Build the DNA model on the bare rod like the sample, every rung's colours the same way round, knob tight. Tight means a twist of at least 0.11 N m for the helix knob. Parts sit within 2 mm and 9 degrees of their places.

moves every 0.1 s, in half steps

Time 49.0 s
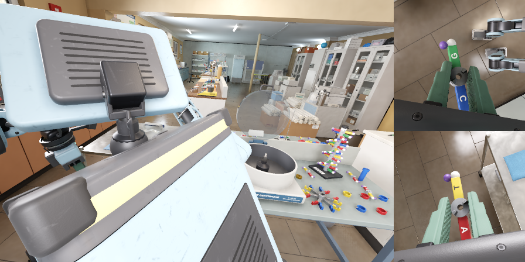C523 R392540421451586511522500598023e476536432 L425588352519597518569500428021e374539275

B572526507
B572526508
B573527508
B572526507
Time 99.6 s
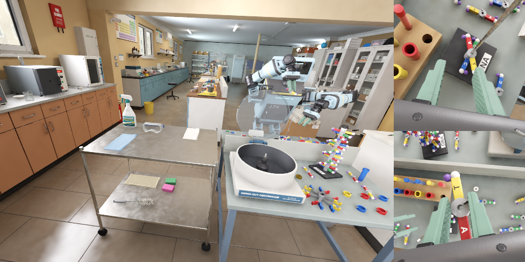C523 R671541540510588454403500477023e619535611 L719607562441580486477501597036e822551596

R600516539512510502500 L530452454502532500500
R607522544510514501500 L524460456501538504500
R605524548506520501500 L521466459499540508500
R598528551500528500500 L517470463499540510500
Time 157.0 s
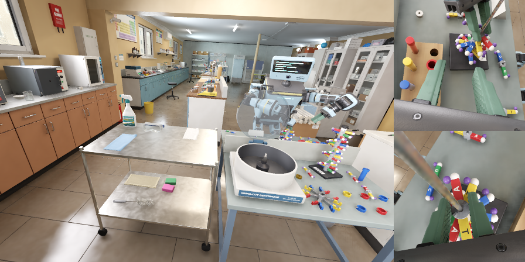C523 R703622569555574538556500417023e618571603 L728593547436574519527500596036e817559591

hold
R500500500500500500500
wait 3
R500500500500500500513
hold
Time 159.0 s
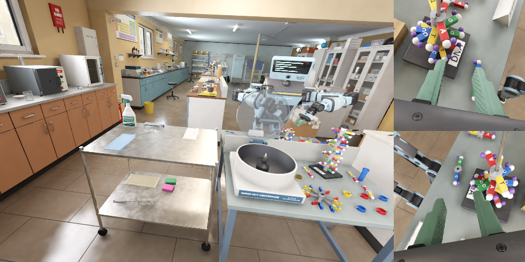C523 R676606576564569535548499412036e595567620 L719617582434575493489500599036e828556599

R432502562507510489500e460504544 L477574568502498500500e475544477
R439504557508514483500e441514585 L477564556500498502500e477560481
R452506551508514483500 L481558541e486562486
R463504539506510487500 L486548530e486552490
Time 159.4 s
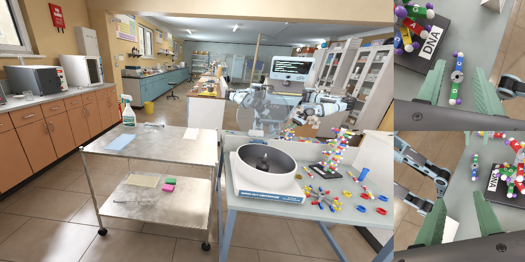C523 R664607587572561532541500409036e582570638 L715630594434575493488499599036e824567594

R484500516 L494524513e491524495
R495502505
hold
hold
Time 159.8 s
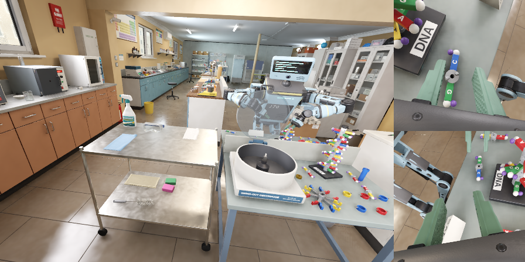C523 R660607591575558531539500408036e580570641 L713635596434574492488500599036e823570594

L496520499
L494540497500498500500
L493550495
L493546495
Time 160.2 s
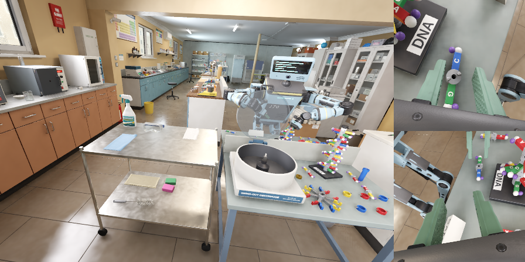C523 R660607591575558532539500408036e580570641 L712640596434575492487500599036e821576593

L494540499e490528497
L496534501e492522499
L498526498e494518501
L498518500e496514501
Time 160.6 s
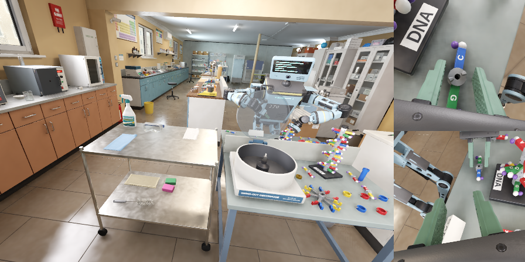C523 R660607591575558531539500408036e580570641 L711649595434574492487500599036e819582593

L498512500e498510500
L500506500e498504500
L500502498
hold
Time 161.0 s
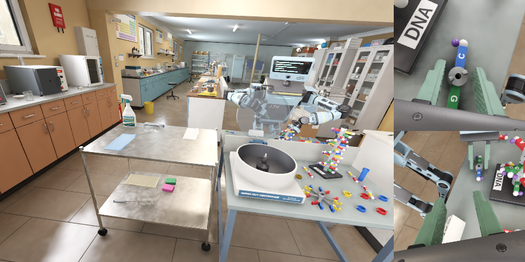C523 R660607591575558532539500408036e580570641 L711650595434575492487500599036e819583593

L500500500
hold
L500500500500500500464
L500500500
hold
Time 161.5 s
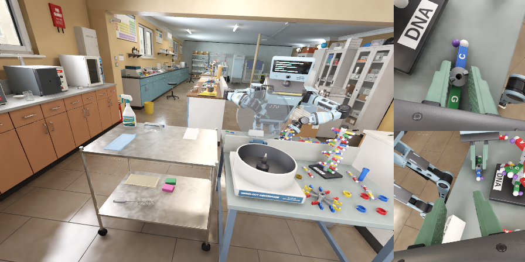C523 R660607591575558532539500408036e580570641 L711651595434574492487500599023e819583593

hold
L500496500
L504472499
L506444499
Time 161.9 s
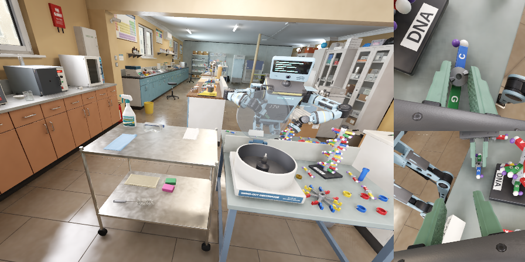C523 R660607591575558532539500408036e580570641 L711647595434574492487500599023e820581593

L497430494500494500500e503454495
L484422488500488500500e491454491
L473406479500480500500e478450487
L464388473500474498500e465440482
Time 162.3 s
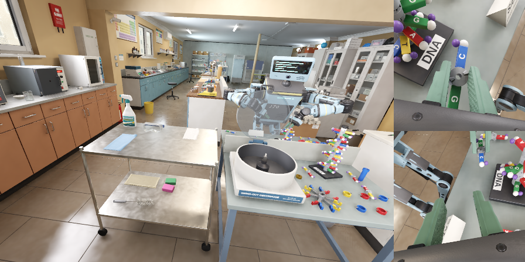C523 R660607591575558532539500408036e580570641 L709631593435574486479500598023e819571592

L460382471500470498500e457432482
L459380469500468498500e451422484
Re500502498 L459382467500466500500e444420489
L459380467500464500500e441420496
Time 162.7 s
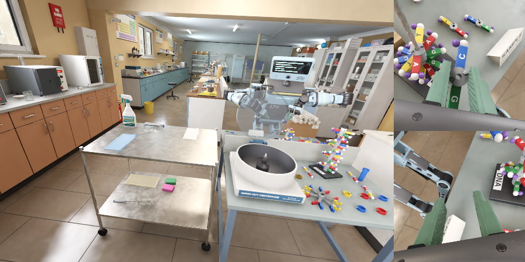C523 R660607591575558532539500408036e580570641 L699602585442575469453500588023e808555588

L459378467500462500500e436416503
L459380465500458498500e431412509
L461386463500450498500e421416515
L465396464500444500500e418422521
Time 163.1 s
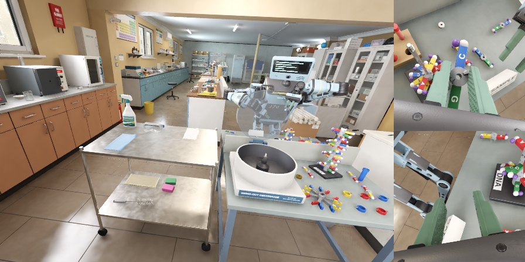C523 R660607591575558532539500408036e580570641 L691577578456576452426500568023e793537590

L478426469498444500500e427436524
L492456473498446500500e438454522
L506482471496456501500e460472516
L514498472496470501500
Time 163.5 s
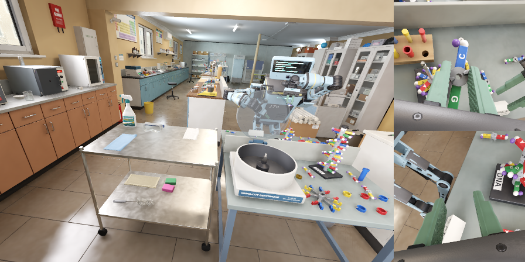C523 R660607591575558532539500408036e580570641 L689568573474575439408500540023e780526594

L512504482498484500500
hold
hold
R500500500
L502500498
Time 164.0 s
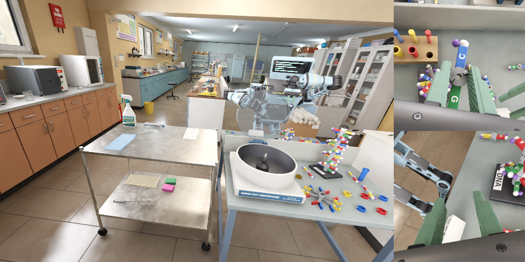C523 R660607591575558531539500408036e580570641 L691569570478574437406500533023e779526595

L513498490
L526494482
L534496479
L534500479
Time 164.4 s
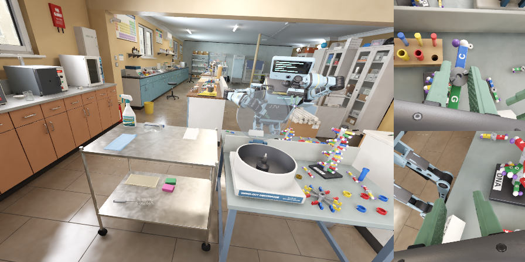C523 R660607591575558531539500408036e580570641 L696568567478574437406500533023e784527594

L526504484
L517504490502498500500
L509502493
L502504498500500500500
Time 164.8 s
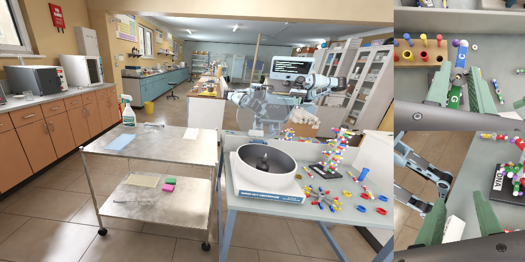C523 R660607591575558531539500408036e580570641 L700569565478575437405500533023e788528594

L500508500
L500510500
L500512500
L500514500
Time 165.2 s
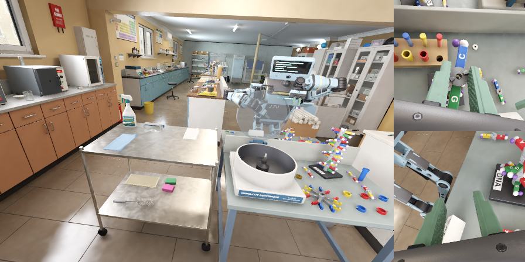C523 R660607591575558532539500408036e580570641 L700571565478575437406500533023e788529593

L500510502
hold
L500500500
hold
L500504500
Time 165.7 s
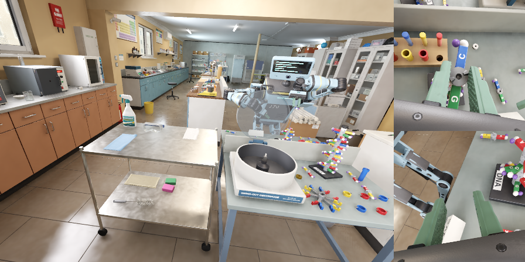C523 R660607591575558532539500408036e580570641 L700572565478575437406500533023e788530593

L500528500
L500556500
L500584500e494532485
L500602500e489540481
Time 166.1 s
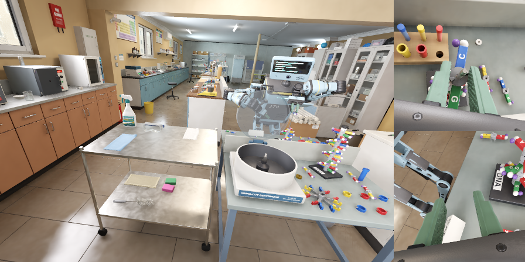C523 R660607591575558532539500408036e580570641 L700586565478575437406500533023e788534591

L500612500e487552478
L500608502e487558478
L500600502e485554482
L500582502e484542488
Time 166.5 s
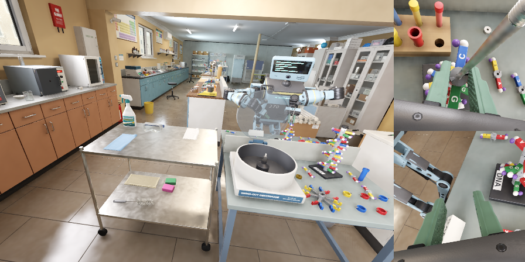C523 R660607591575558532539500408036e580570641 L700608565478575437406500533023e785546586

L500562502
L500542500
L500526500
L500514500
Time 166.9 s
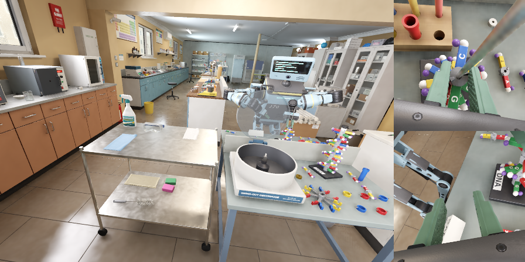C523 R660607591575558532539500408036e580570641 L699616565478574437406500533023e783551585

L500506500
hold
hold
L500500500500500500500
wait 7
L500500500500500500513
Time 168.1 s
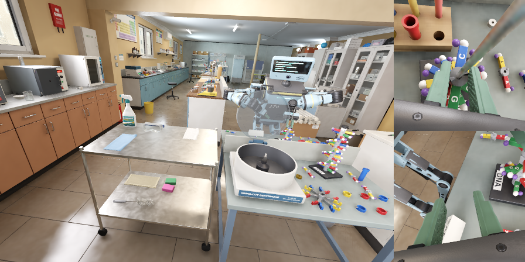C523 R660607591575558532539500408036e580570641 L699616565478574437406500533023e783552584

hold
hold
hold
R494500501500502500500 L501496504
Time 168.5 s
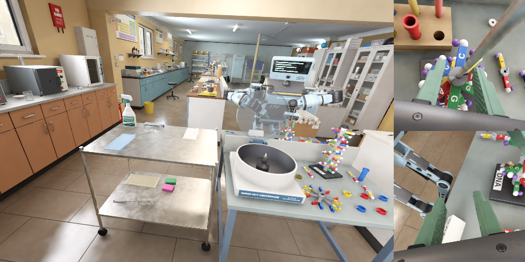C523 R660607591575558531539500408036e580570641 L699616565478574437406500533036e783552584

R465504509500504502500 L506478517502500500500
R432508517498506502500 L512458529
R403512525499508504500 L518450532502500498500
R387516529497512506500 L526454527506500497500
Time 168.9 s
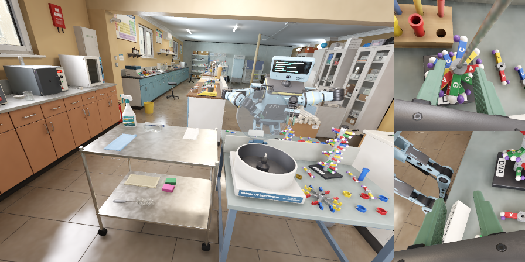C523 R647608594576559528534500406036e576570651 L702609570478575437406500533036e786547586

R381520528497520508500 L547466516512498496500e546468514
R379526529497528510500 L565478505515492494500
R383536528498540514500 L580500495519476493500
R386544525498550514500 L589520488522460495500
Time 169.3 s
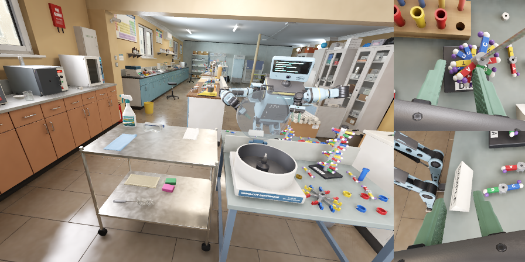C523 R625613599575564514519500402036e572570671 L712604572483581443404500529036e797543588

R392552525500558514500 L594544477520448497500e543518504
R401556526502562514500 L591566472514446498500
R411558526503560510500e510498585 L582584465508460497500
R420558523503556508500e512500573 L574594462504474497500
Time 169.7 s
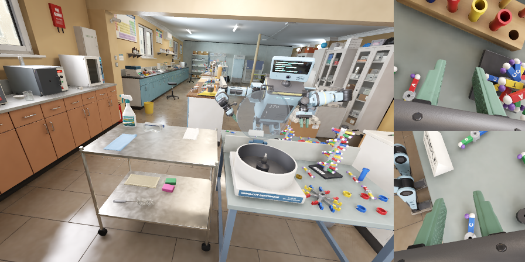C523 R600625605566572480471500404036e573569692 L734617566504588452400500491036e806550589

R440554516503544506500e511498551 L561592461500488500500
R459544512501530504500e506500527 L548580467496496501500
R479528507e504498514 L539566475496500499500
R494508501500504502500e501500504 L526544482
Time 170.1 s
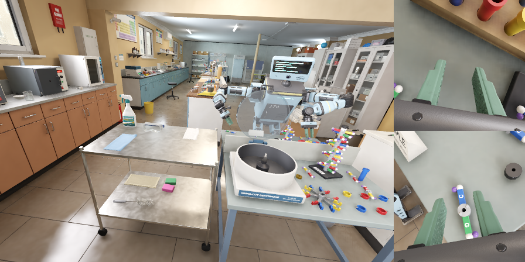C523 R590635608558574465449499414036e575569699 L745634559508587451401500485036e812560589

L513522490
hold
hold
hold
L500500500
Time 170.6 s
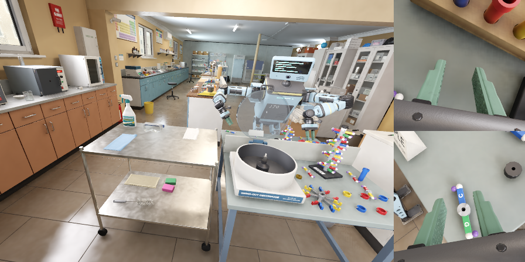C523 R590635608557575466449500414036e575569699 L746637558508587451401500485036e814561590

R500504500
R502524500
R506544499500498500500
R508552499
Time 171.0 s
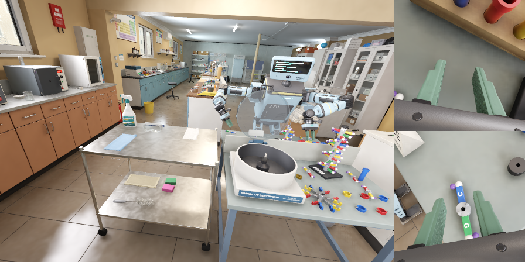C523 R591639608557575466450500414036e574569697 L747637558508587451401500485036e814562590

R506552499500498498500
R504546499
R502538498
R504528499
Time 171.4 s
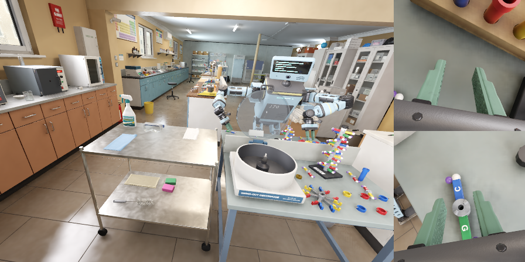C523 R592650608558574467451500413036e573570693 L747637558508587451401500485036e814562590

R502520500
R502512500
R500506498
hold
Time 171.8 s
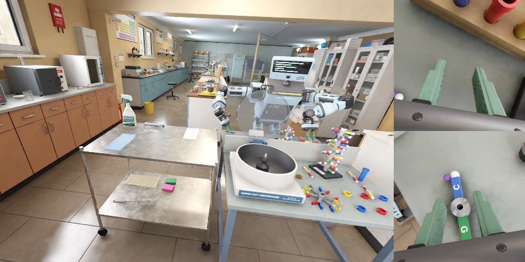C523 R593652608558574467451500413036e573571691 L747637558508587451401500485036e814562590

R500500500
hold
hold
R500500500500500500464
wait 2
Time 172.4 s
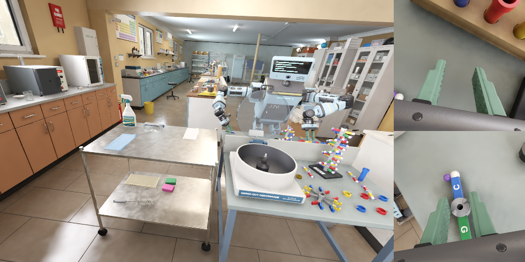C523 R593652608558574467451500413026e573571691 L747637558508587451401500485036e814562590

hold
R500494500
R496470503
R498446502
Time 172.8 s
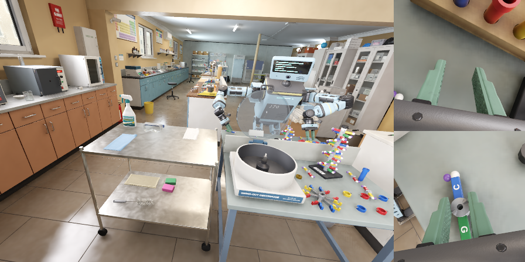C523 R593651608558574467451500413023e573570692 L746637558508587451401500485036e814562590

R512438502500498502500
R530438498
R554428493502496502500e505498522
R573416490e504502518
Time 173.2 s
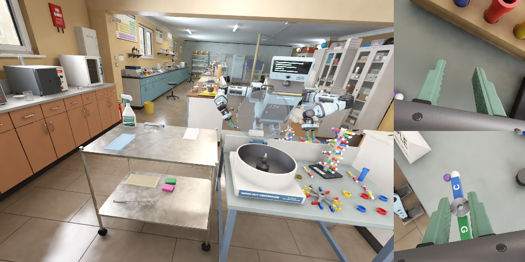C523 R598636607558575468452500412023e574569698 L746637558508587451401500485036e814562590

R585412488502496502500
R589412486502496502500
R593412485502496502500
R595412483502498502500
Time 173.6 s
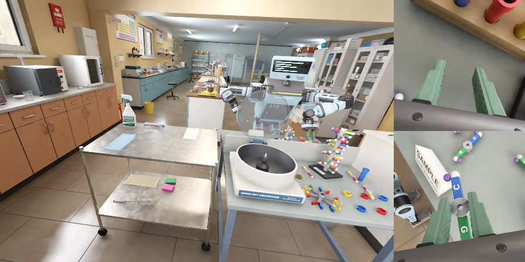C523 R617617605557577470454500411023e574568698 L747637558508587451401500485036e813561590

R597416483502500502500
R597418483502500502500
R596420481
R598420479502502500500
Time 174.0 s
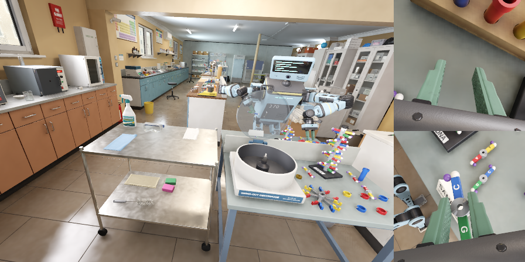C523 R638599601555578471454500411023e572567685 L747637558508587451401500485036e813561590

R600422476502506502500
R599426474500508502500
R603430472500510500500e518470377 Le500500498
R605434470502514500500e529456375
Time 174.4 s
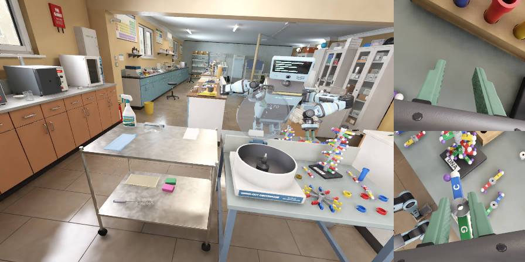C523 R660583595552579469449500414023e574563660 L746637558508587451401500485036e813561590

R604440464502520500500
R607444459500524498500
R609454455500528498500
R611460453498536498500e590428393
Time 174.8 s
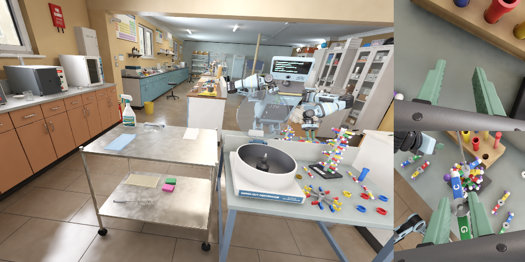C523 R679572588548579462438500422023e587551633 L746637558508587451401500485036e813561590

R612470446497544496500e606424403
R607478443495548497500e615432414
R593488445495552497500e618438432
R572496450493552495500
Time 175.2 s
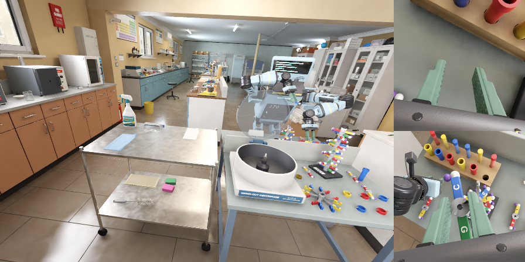C523 R705566576531577445413500450023e612536615 L747638558508587451401500485036e813561590

R537502459493542495500
R510508466494530497500
R497508480
R499502494500504500500
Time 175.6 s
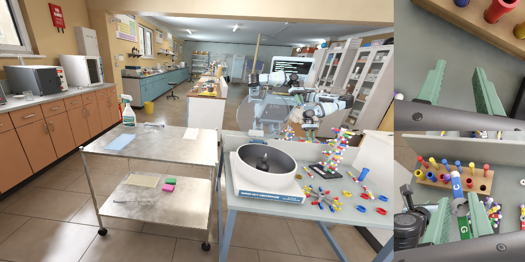C523 R710567569520574436404500471023e622532611 L747637558508587451401500485036e813561590

hold
hold
R485502494
R472502488498498500500
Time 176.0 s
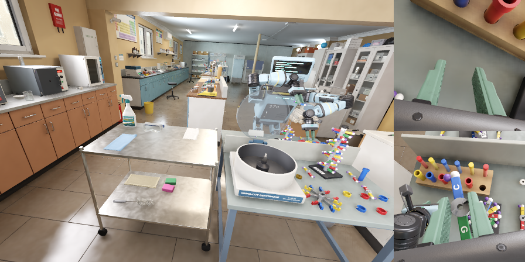C523 R710567569519575436404500471023e621533611 L747637558508587451401500485036e813561590

R464504485
R466508484
R474512487
R483514492498500498500
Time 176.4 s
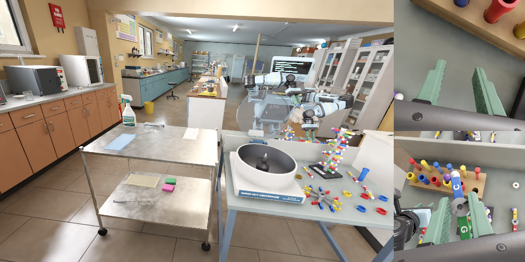C523 R702568565520574436405500470023e615536613 L746637558508587451401500485036e813561590

R491514495
R496514499500500500500
R500512500
R502510500
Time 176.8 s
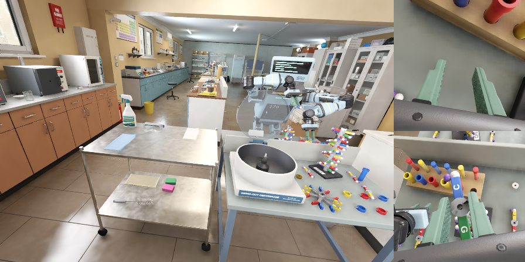C523 R701571565520573435405500470023e614538613 L747637558508587451401500485036e813561590

R502512500
R500514500
R500510500e498496502
Re498496502
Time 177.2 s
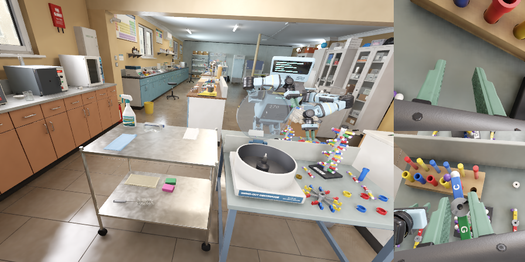C523 R701574565520573435405500470023e614539612 L746637558508587451401500485036e813561590

hold
hold
R500526500
R500556500
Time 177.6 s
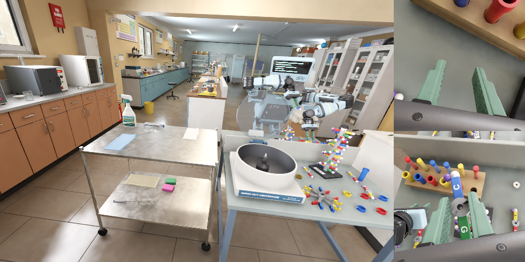C523 R701574565520573435405500470023e613539612 L747637558508587451401500485036e813561590

R500588498
R498602498e498550484
R500614498e500552484
R500610498
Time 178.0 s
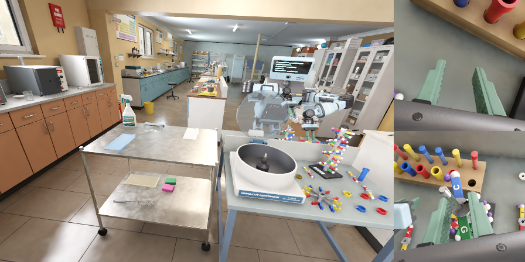C523 R701596565521573435405500470023e613550609 L746637558508587451401500485036e813561590

R500592498
R500568498
R500546498
R500530498
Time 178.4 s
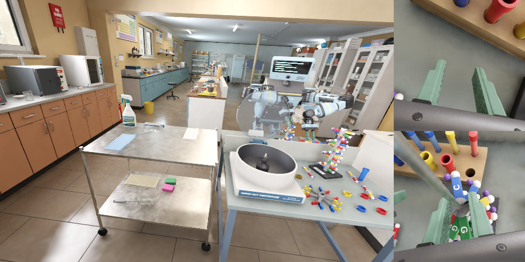C523 R701612565521573435405500470023e613560606 L746637558508587451401500485036e813561590

R500518498
R500510498
Re502492500
hold
